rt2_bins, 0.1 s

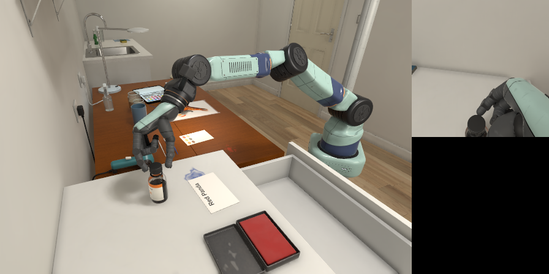R 719 -458 1048, 46 35 -82, 60 -80 -1, 21, tips 16 21 125, 16 71 126, 6 44 71, -10 41 62, -21 39 57. Camera 1079 -193 1357, -81 -33 -49, -38 93 -1

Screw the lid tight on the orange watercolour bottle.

0 128 128 128 128 128 128 202 128 128 128 128 128 128 128 128 129 128 128 129 128 128 128
